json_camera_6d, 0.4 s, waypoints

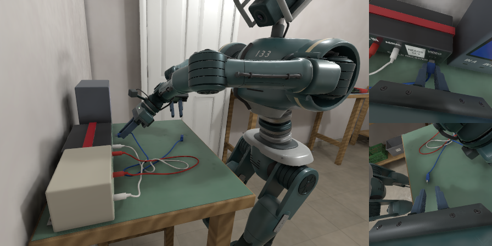R -32 -38 857, 11 91 -41, -98 2 -22, 24. L -222 37 734, -71 70 2, -31 -34 89, 19. Base. Camera 1238, 5 -94 -33
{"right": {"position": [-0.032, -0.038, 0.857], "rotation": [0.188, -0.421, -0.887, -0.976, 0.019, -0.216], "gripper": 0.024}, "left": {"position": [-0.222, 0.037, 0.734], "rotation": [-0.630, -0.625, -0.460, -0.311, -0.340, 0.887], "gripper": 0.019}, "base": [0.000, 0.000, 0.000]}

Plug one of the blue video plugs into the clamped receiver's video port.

{"right": {"position": [-0.032, -0.038, 0.857], "rotation": [0.188, -0.421, -0.887, -0.976, 0.019, -0.216], "gripper": 0.024}, "left": {"position": [-0.236, 0.035, 0.729], "rotation": [-0.631, -0.623, -0.462, -0.314, -0.340, 0.887], "gripper": 0.000}, "base": [0.000, 0.000, 0.000]}
